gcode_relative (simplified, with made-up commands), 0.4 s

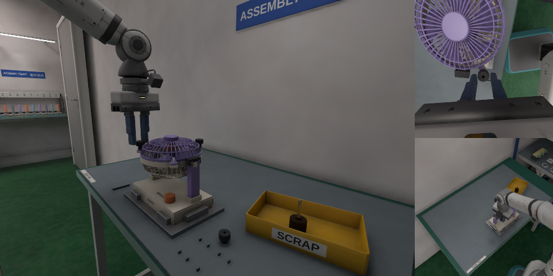R 443 -161 169, 0 0 -100, -100 7 0, 26. Base. Camera 98 -593 275, 83 53 -19, 54 -84 1

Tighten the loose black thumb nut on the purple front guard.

G91 G1 X-3.8 Y-2.3 Z0.6 A0.5 B0.0 C51.4 S26.2
